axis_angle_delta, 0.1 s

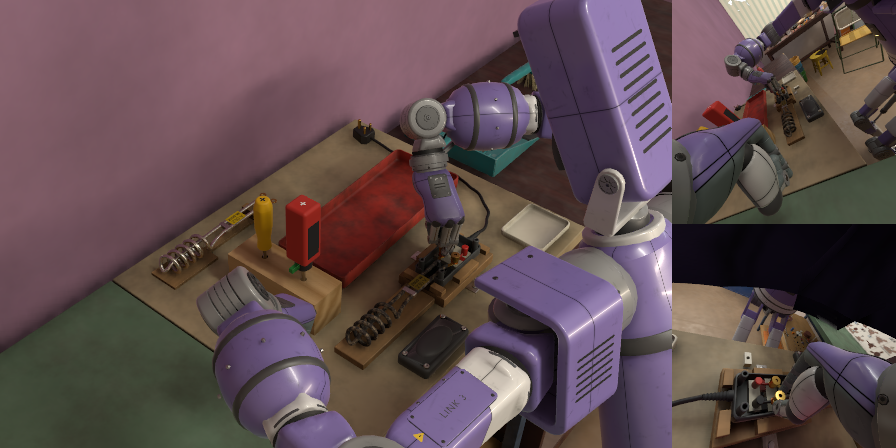R 433 -46 908, -1 0 -100, -92 39 1, 3, tips 16 34 124, 16 58 126, 6 45 63, -11 43 56. L 329 359 982, 0 0 -100, -36 93 0, 0, tips 21 -44 80, 17 -46 124, 6 -44 75, -10 -40 66. Base. Camera -335 856 1926, 58 -50 -64, -64 -77 2

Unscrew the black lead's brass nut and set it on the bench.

right position: 0.0 -0.1 -0.2; rotation: 0.00 0.00 -1.00 4.0; gripper: 0.0; thumb: 0.2 1.0 -0.3; index: 0.2 -1.2 -0.4; middle: 0.0 0.0 0.0; ring: 0.0 0.0 0.0
left position: 0.0 0.0 0.0; rotation: -0.92 -0.27 -0.30 0.1; thumb: 0.0 0.0 -0.1; index: -0.1 -0.1 0.1; middle: 0.0 0.0 0.1; ring: 0.0 0.0 0.1
